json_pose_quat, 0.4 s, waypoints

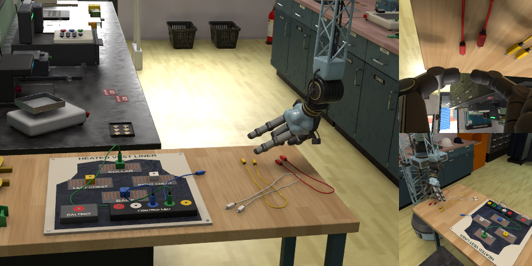R 480 -266 923, 20 -53 -83, 97 24 8, 15, tips 0 -20 158, 30 125 157, 0 18 160, -30 124 158. Base. Camera 1180 1562 1701, -20 -91 -36, -98 20 4
{"arm": {"position": [0.480, -0.266, 0.923], "rotation": [0.255, 0.600, 0.744, -0.149], "gripper": 0.015, "thumb": [0.000, -0.020, 0.158], "index": [0.030, 0.125, 0.157], "middle": [0.000, 0.018, 0.160], "ring": [-0.030, 0.124, 0.158]}, "base": [0.000, 0.000, 0.000]}

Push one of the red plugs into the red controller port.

{"arm": {"position": [0.481, -0.265, 0.917], "rotation": [0.256, 0.599, 0.744, -0.148], "thumb": [0.000, -0.021, 0.158], "index": [0.030, 0.124, 0.157], "ring": [-0.030, 0.125, 0.157]}}
